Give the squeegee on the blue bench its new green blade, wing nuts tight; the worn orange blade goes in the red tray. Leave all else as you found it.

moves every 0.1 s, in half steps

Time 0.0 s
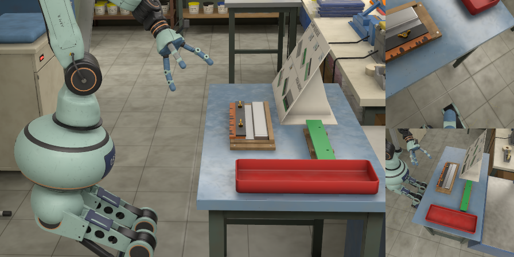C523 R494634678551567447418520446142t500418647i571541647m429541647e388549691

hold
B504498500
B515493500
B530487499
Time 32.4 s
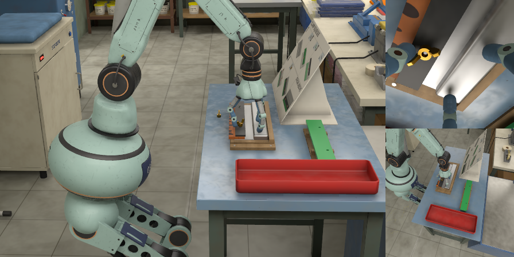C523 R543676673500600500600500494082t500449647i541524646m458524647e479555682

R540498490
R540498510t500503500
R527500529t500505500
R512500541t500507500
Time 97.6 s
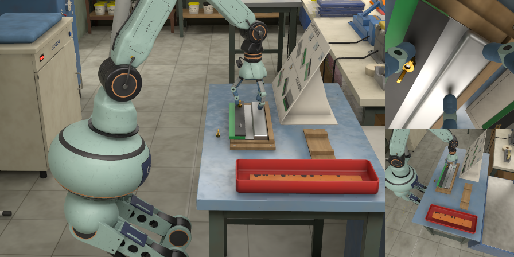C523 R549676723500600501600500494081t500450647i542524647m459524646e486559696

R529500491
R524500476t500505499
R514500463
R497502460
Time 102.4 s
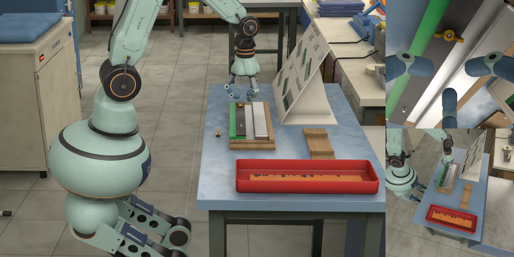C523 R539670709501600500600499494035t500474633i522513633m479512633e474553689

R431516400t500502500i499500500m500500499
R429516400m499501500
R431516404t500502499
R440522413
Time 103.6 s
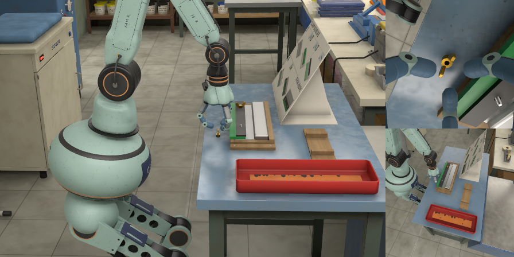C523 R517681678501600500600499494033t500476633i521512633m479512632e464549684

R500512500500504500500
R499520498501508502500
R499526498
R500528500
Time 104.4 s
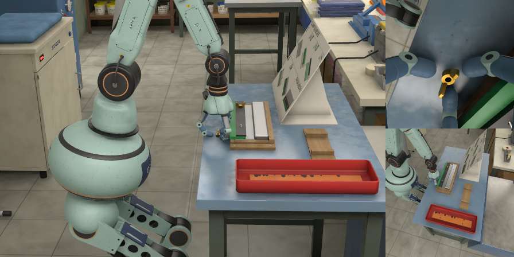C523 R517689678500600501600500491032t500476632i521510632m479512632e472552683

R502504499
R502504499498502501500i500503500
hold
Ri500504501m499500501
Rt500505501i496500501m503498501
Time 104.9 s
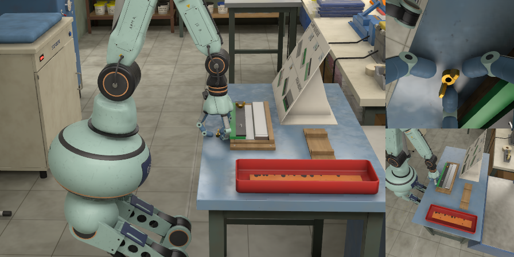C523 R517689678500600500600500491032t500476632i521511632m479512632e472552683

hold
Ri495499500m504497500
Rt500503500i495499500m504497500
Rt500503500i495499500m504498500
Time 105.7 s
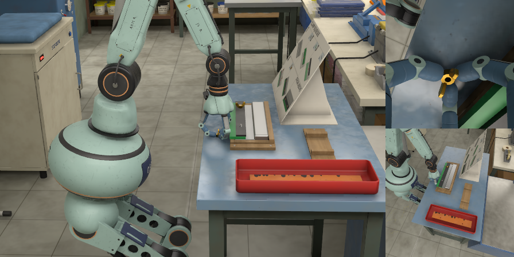C523 R517689678500600500600500490014t500484632i513507632m487507632e472552683

Rt500498500i501501500m504498500
Rt500498500m504497500
Rm505497500
Rt500501500i499500500m500499500
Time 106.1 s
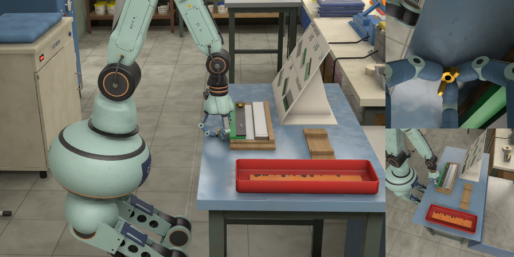C523 R517689677500600500600500490012t500483632i513507632m491505632e472552683

Rt500503499i496498498m501499498
Rt500504498i494497497m501499497
Rm502499498
Rt500503499i496497498
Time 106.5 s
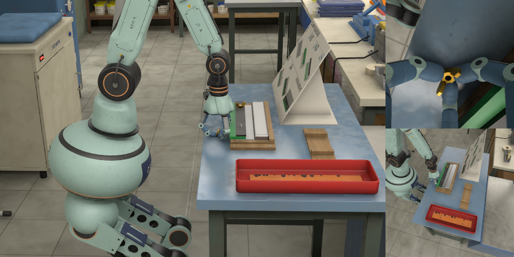C523 R517689678500600500600500490009t500485631i511507631m491505631e473552683

hold
hold
R500490500
R500478500
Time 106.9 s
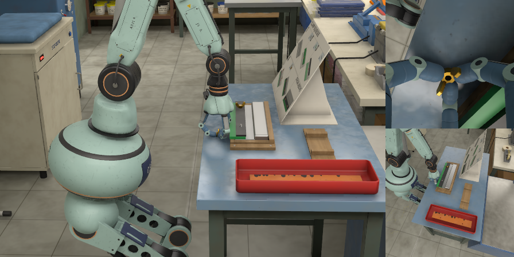C523 R517689678500600500600500490009t500485632i511507632m491505631e472552683

R500460500
R504448500
R526444499500498500500
R550450499500496500500
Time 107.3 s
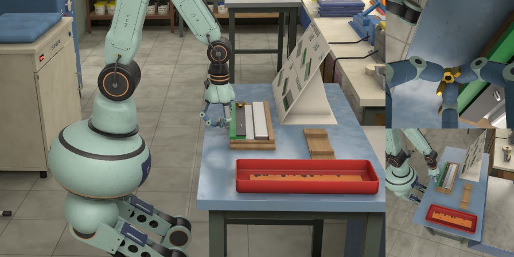C523 R519678678500600500600500491009t500485632i511507632m491505631e464549684

R567468497500496500500
R572486498500496500500
R558496497500496500500
R539498497
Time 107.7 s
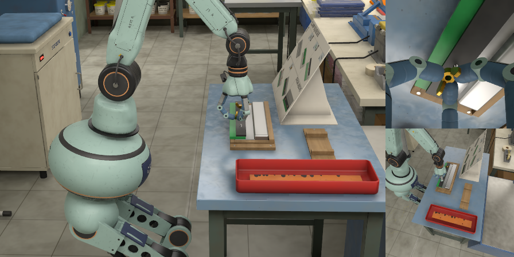C523 R533674677500600500600500494009t500485632i511507632m491505631e470551683

R520498500
Ri497496498m502499500
hold
hold
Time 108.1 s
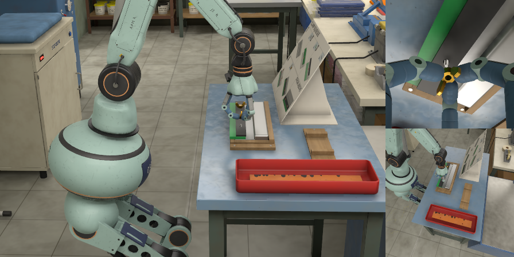C523 R535674677500600500600500494009t500485632i511506632m491505632e472552683

hold
R501508497503490501500
R500514496506482504500
R501516493506482504500
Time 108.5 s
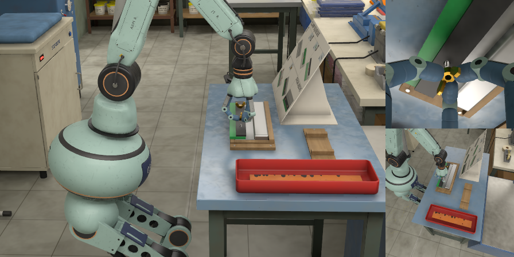C523 R535675676499600502600501501009t500485632i511506632m492505632e474553683

R502516495506484504500
R501514497505490502500
R500512500
R498512501
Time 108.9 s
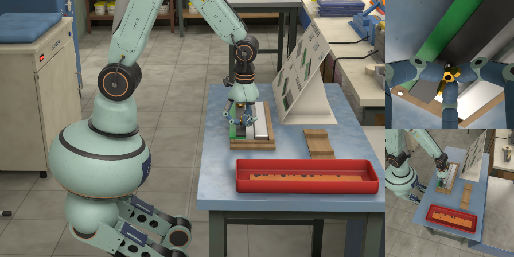C523 R536678676497600505600503509009t500485632i511506632m492505632e477554682

R500512500
R500508500
hold
R500502500
hold
Rt500502499i497497498m501500500
Rt500501500i499499500
Rt500499500i501501500m499501500
Rt500497500i503502500m497502500
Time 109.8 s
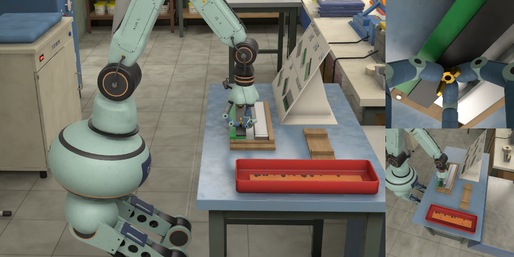C523 R535680676497600505600503509010t500484632i512507632m492505632e478554682

Rt500495500i505502500m495503500
Rt500483501i516509500m482510500
Rt500482507i524514513m474515513
Rt500475514m476513513
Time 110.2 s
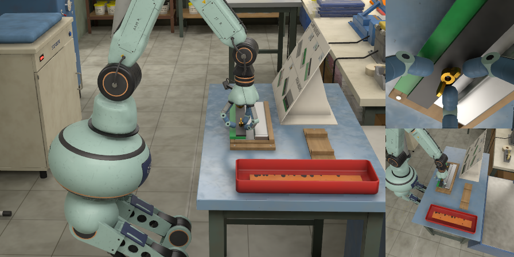C523 R536680676497600505600503508039t500469635i524514635m480512633e478554682

Rt500483512i515509511m479512513
Ri518511509m474514511
Ri519511507m482510506
Ri521513507m496503501
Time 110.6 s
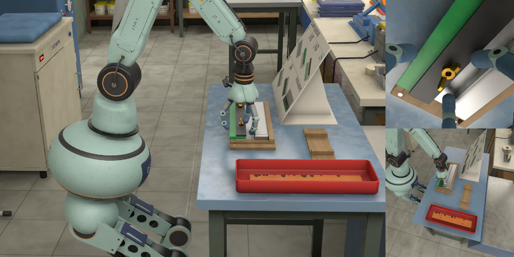C523 R535678676498600506600501508071t500453647i531517642m457523647e477554682

Ri523515506
Ri525516505
Ri527517505
R502518504495500503500i526517503m500503499
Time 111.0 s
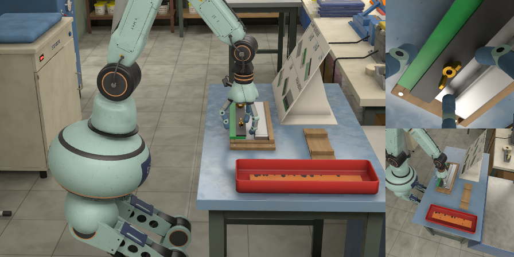C523 R535678676499600507600501508076t500452647i537520645m457523647e476554682

hold
R502518504490498502500i520515501
R501506502i500501500m500504500
R500494500493500499500i487492499
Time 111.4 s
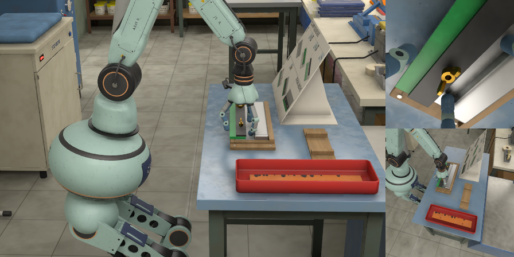C523 R535679676498600504600502508091t500452647i557534648m459521646e477554682

R502492499i485490499m499506500
R505492502497498499500i490493499m499505500
R507492501497498499500
R509492500496500497500i497498500m498505501
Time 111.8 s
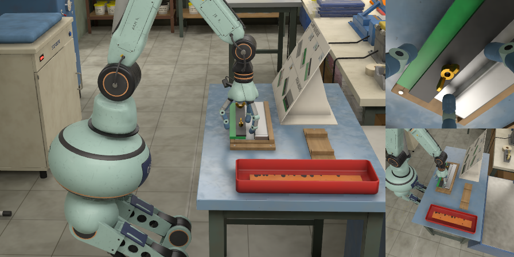C523 R536678676499600501600501508080t500452647i543525647m459522646e476553683

R512492501i499499500m498506501
R510492502m498507501
R510492502
R510496502m498504500
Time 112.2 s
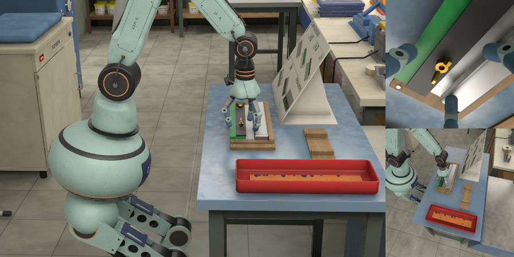C523 R538676676500600500600500508081t500452647i542524647m458528647e475553683

R509500500m500497500
R507500501
R507500501m501496500
R507500501
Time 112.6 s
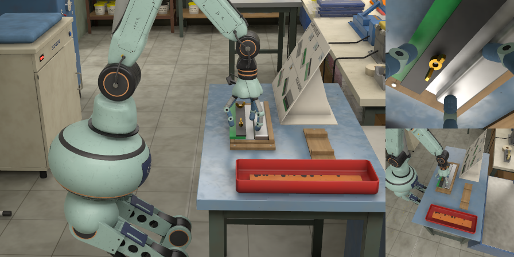C523 R539676677500600500600500508081t500452647i542524647m458525647e477554683

R507500501
R507500501
R507500501
R507500501
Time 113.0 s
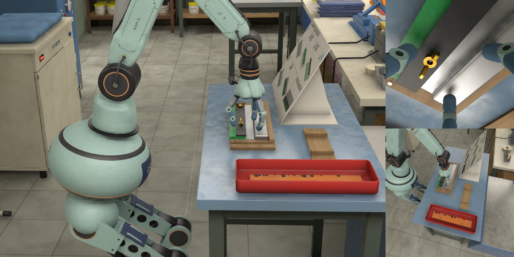C523 R541676677500600500600500508080t500452647i542524647m458524647e478554683

R508500503
R508500512
R507500521
R515500524
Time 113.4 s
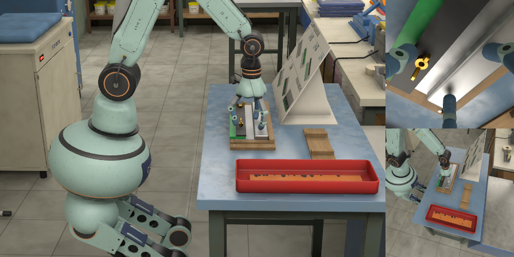C523 R543676679500600500600500508080t500452647i542524647m458524647e479555683

R524500522
R531502510
R535500495
R529500478
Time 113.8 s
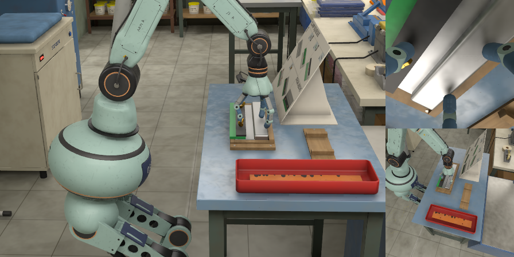C523 R549676681499600500600501508082t500449647i542524647m458524647e483557684

R519502465t500504500
R502500457t500505500
R483500459
R468500475
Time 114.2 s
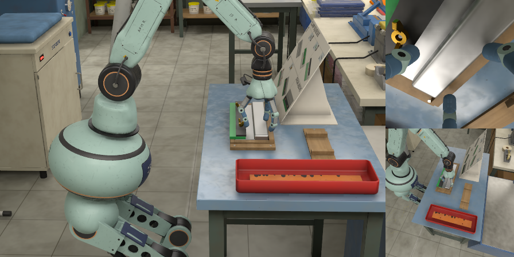C523 R550676674500600501600500508078t500456647i542524647m458524647e484557682

R460502494t500498500
R463502515t500496500
R475500532t500495500
R492500539t500495500
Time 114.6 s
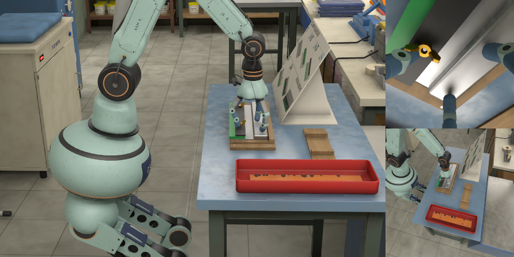C523 R543676676500600500600500508079t500454646i542524647m458524647e479555683

R508500540t500496500
R527500529t500498500
R538500515
R537502494t500503500
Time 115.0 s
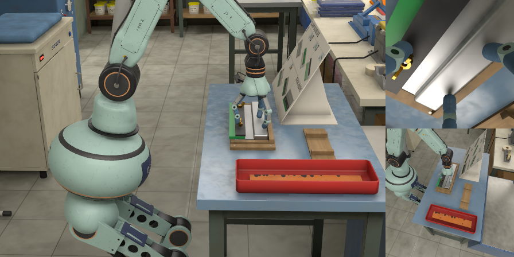C523 R547676682499600500600501508084t500447646i542524647m458524647e482556684

R530502475t500505500
R515500462499500498500t500506500
R501500455t500506500
R481500460
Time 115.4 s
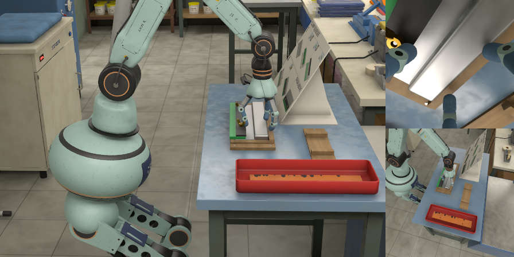C523 R551676676500600500600500507079t500453646i542524647m458524647e484557682

R467500476
R462500498
R464502517t500496501
R479502530
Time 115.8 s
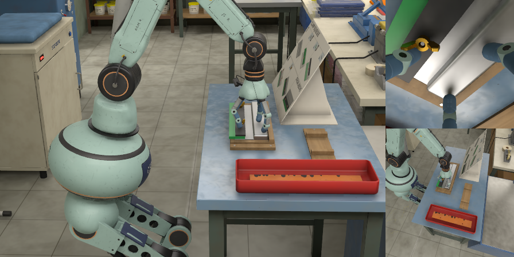C523 R544676674500600500600500508078t500456646i542524647m458524647e480555682

R492500535t500495501
R504500531t500496500
R511500524
R510500513t500500499
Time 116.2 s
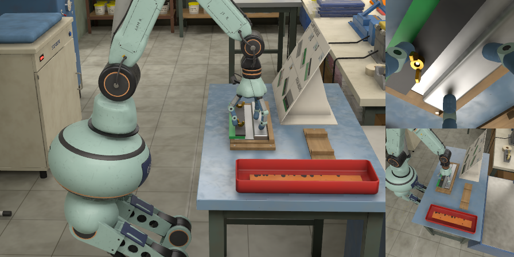C523 R543676680500600500600500509083t500448647i542524647m458524647e479555684

Rt500502499
Rt500504499
Rt500505500
R501500502t500506500
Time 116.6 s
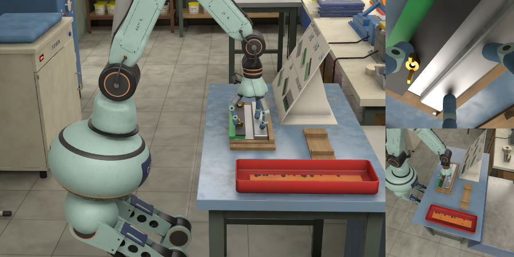C523 R544677681500600500600500508083t500448646i542524647m458524647e480555684

R508500507t500506500
R517500512t500506500
R525500506
R531500495t500506500
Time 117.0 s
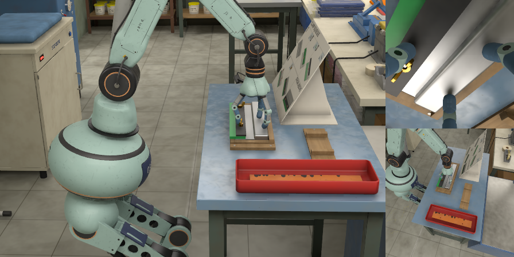C523 R547677682500600500600500508081t500451647i542524647m458524647e482556684

R529500478t500506499
R519500465
R501500460
R485500463
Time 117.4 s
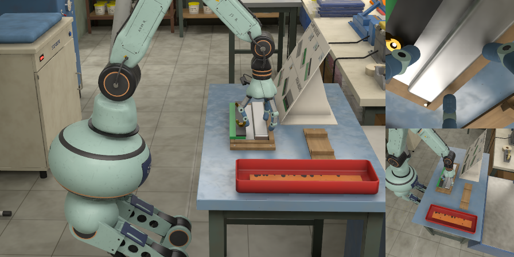C523 R550677676500600500600500508077t500456646i542524647m458524647e484557682

R470500474t500499500
R461500492t500496501
R462502513t500494501
R471502529t500493501
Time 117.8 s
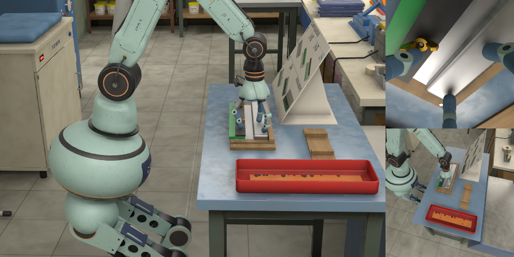C523 R544676674501600500600499508076t500458646i542524647m458524647e480555682

R488502541t500493501
R507500543t500495501
R523500531t500497500
R535500514
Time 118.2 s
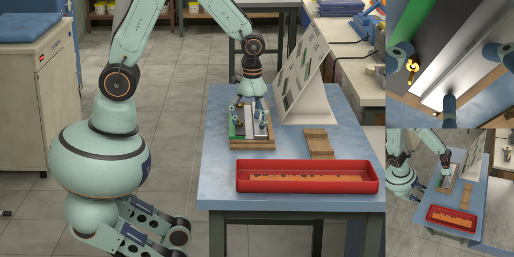C523 R544677682500600500600500509083t500448647i542524647m458524647e480555684

R537502494t500503500
R532502479t500505500
R517502466t500506500
R502502457t500507499
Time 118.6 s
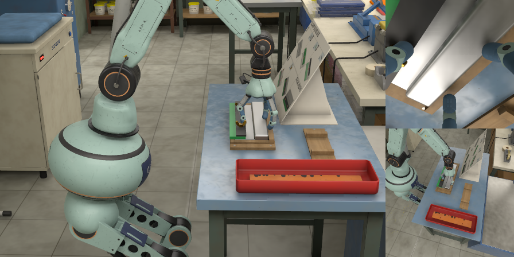C523 R550677679500600500600500507081t500450647i542523647m458524647e485557683

R482502457
R469502472
R460502494
R460502514t500497501
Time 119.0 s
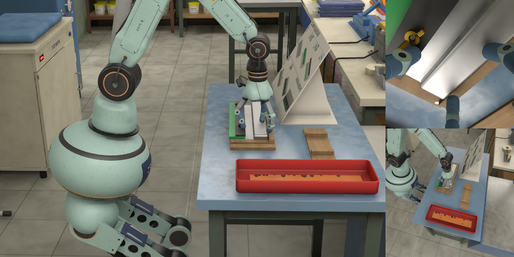C523 R546677674501600500600499508080t500457646i542524647m458532647e481556682

R468502530t500495501m502494500
R483502539t500493501m503493499
R505502540
R521502530t500498500m500499500
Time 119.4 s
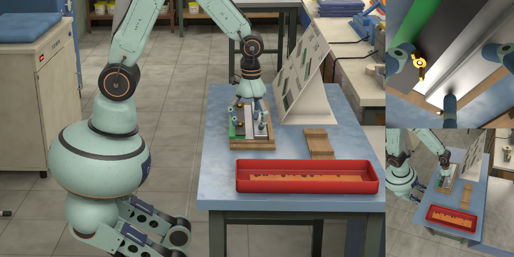C523 R543677680500600500600500509080t500450647i541523647m459523646e479555684

R529502515
R529502502t500503500i501501500
R524502491t500505500
R519502484t500506500i500502500
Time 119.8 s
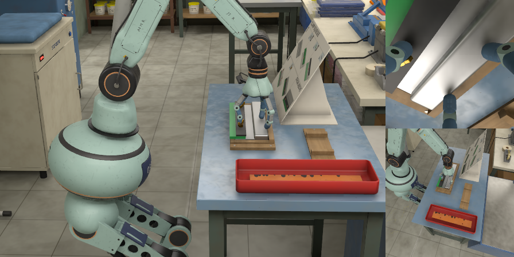C523 R548677681500600500600500508083t500447647i542523647m459524647e483557684

R512502483t500507500i500502500
R509502482t500508500i500501500m499501500
R507502481t500509499
R506502480t500510499
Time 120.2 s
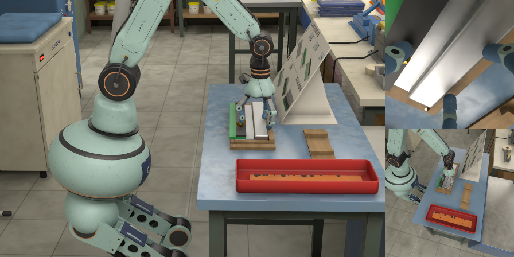C523 R550677680500600500600500506082t500448647i541525647m460523646e484557683

Rt500510499m498501500
Rt500509499i500499500
Rt500510499m497501500
hold
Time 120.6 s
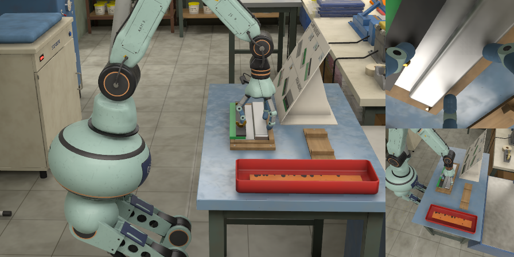C523 R550677679500600500600500504081t500450646i542524647m459524646e484557683

R503500488t500503500i506503500m491504500
R501500497t500493501i515509500m482510500
R495496509t500490501i514508500m481510500
R490482516t500488501i508505500m492505500
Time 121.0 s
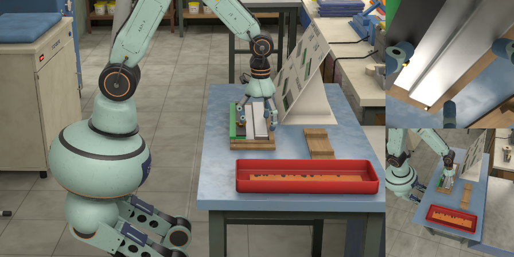C523 R550676680500600500600500506103t500448647i553531647m444532647e484557683

R484464518t500488500m501500500
R491438513500496491500t500494499m504498500
R498416505500498480500t500499499
R504406500499500470500i499500500
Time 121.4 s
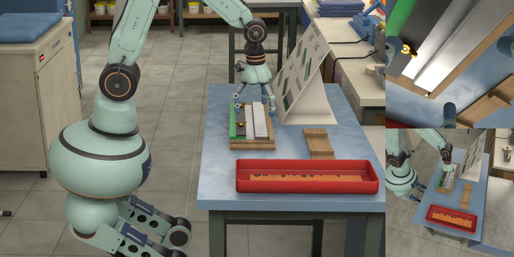C523 R548664683508600500599493508111t500437647i555532647m444532647e472552684

R508408498500500462500
R506428499500500467500
R504448498500500476500
R503456501500500480500
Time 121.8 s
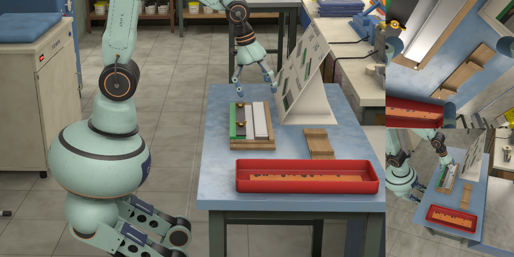C523 R550648683531595499595469508111t500437647i555532647m445532647e454547685

R500456500500500480500
R497448499500500476500
R496442497499500474500
R496452500499500478500
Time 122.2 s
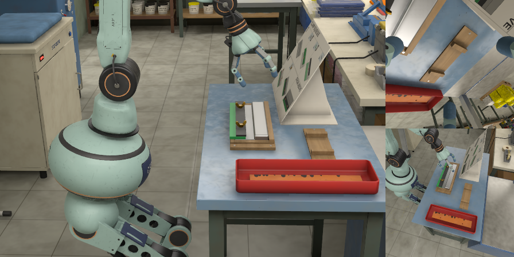C523 R550636683547588499588453508111t500437647i555532647m445532647e441546685

R496464500499500483500
R496460500501500482500
R491448500501502478500
R484432499499502470500
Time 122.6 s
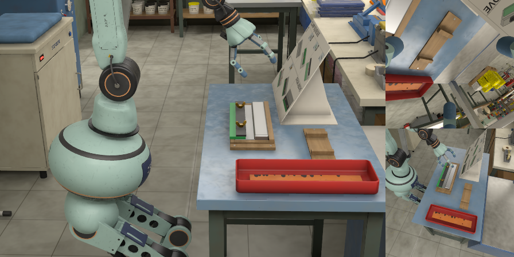C523 R549626683559581498580441508111t500437647i554532647m445532647e430547685

R479424499499500465500
R482434499499500470500
R488456499500500480500
R496478500499500489500
